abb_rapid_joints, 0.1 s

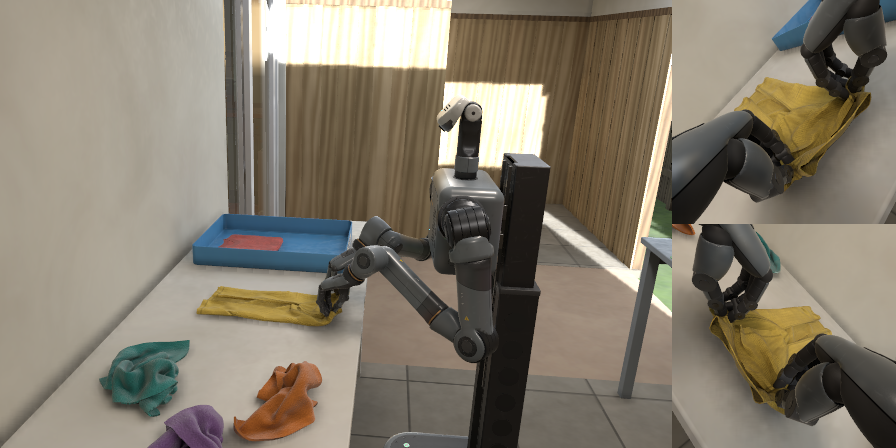R joints -4 33 -46 141 -5 -79 37, 394 -72 849, 6 1 -100, 94 33 6, 0, tips 16 45 120, 24 57 124, 6 57 124, -13 53 121. L joints -13 14 -39 138 -7 -80 14, 403 72 849, 6 -2 -100, -92 38 -7, 0, tips 18 -45 120, 25 -59 125, 6 -56 124, -13 -52 121. Torso joints 625. Base. Camera 281 1627 1605, 7 -95 -30, -100 -9 3
T_ROB_R: MoveAbsJ [-4.0,33.5,-46.4,140.7,-4.6,-79.1,37.2], vmax, fine, tool0;
T_ROB_R: g_MoveTo 0.0;
T_ROB_R: Set_thumb [16.4,45.0,120.5];
T_ROB_R: Set_index [24.4,57.3,124.0];
T_ROB_R: Set_middle [5.6,57.5,123.5];
T_ROB_R: Set_ring [-13.1,53.1,121.3];
T_ROB_L: MoveAbsJ [-13.3,13.6,-38.6,138.0,-7.3,-79.7,13.8], vmax, fine, tool0;
T_ROB_L: g_MoveTo 0.0;
T_ROB_L: Set_thumb [17.6,-45.4,120.0];
T_ROB_L: Set_index [24.6,-58.8,124.8];
T_ROB_L: Set_middle [5.6,-55.7,123.5];
T_ROB_L: Set_ring [-13.0,-52.4,121.3];
Set_torso [624.5];
Set_base [0.0,0.0,0.0];

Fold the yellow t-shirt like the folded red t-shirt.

T_ROB_R: MoveAbsJ [-1.6,32.7,-45.1,141.3,-2.7,-81.4,36.6], vmax, fine, tool0;
T_ROB_R: Set_thumb [20.9,68.7,108.0];
T_ROB_R: Set_index [23.4,39.9,116.6];
T_ROB_R: Set_middle [5.6,48.4,119.4];
T_ROB_R: Set_ring [-13.2,53.4,121.3];
T_ROB_L: MoveAbsJ [-10.2,12.6,-37.6,138.3,-5.9,-83.0,13.8], vmax, fine, tool0;
T_ROB_L: Set_thumb [21.6,-68.5,108.0];
T_ROB_L: Set_index [22.6,-37.9,115.6];
T_ROB_L: Set_middle [5.6,-48.3,120.2];
T_ROB_L: Set_ring [-13.3,-52.9,121.3];
